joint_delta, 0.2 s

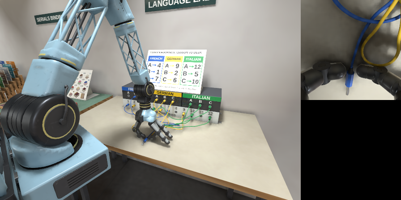R joints -22 33 -14 134 6 19 69, 484 40 4, -8 -12 -99, 42 -90 7, 16, tips 0 -20 157, 30 125 157, 0 19 160, -30 123 159. Torso joints 477. Base. Camera 5 -466 501, 66 66 -36, 70 -72 -2

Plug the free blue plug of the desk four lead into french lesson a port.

R501502499499499499499495t500504501i500499501m500496500r500503498
